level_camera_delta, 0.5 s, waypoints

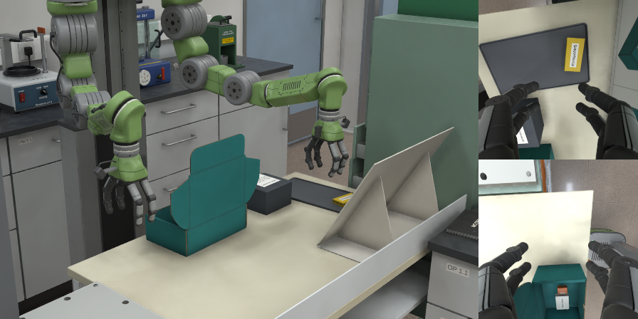R -261 652 1487, 0 100 0, -73 0 68, 94, tips 18 -55 147, 18 55 147, -18 54 146, -18 -55 147. L 256 669 1859, -1 100 0, 65 1 -76, 61, tips 18 39 146, 18 -38 147, -18 -39 146, -18 38 146. Base. Camera 1607, 0 33 94, 100 0 0

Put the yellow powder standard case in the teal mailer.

R500500500500500500499t500500500i500499499m500500500r500500500 L577502513499503498501t500500500i500499500m500500500r500500500 B500500500
